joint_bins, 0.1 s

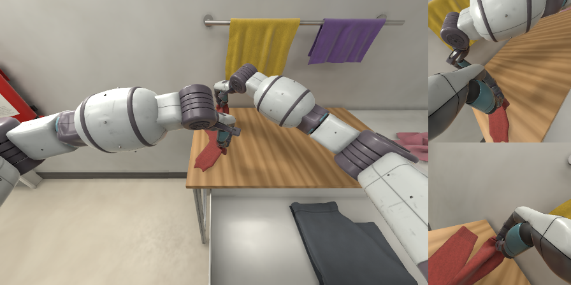R joints 101 27 -63 79 45 -55 18, 980 -39 278, 30 -1 -95, 83 49 26, 0, tips 22 53 150, 27 71 154, 6 66 152. L joints 108 37 -79 123 48 -77 60, 660 -37 280, 6 -3 -100, -90 44 -7, 0, tips 21 -59 149, 28 -69 154, 6 -61 151. Torso joints 382. Base. Head 0 42. Camera 236 0 673, 74 0 -67, 0 -100 0

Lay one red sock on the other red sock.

128 126 128 127 127 127 129 0 128 128 128 128 128 128 128 128 128 128 131 129 129 129 129 127 0 128 128 128 128 128 128 128 128 128 128 128 128 128 128 128
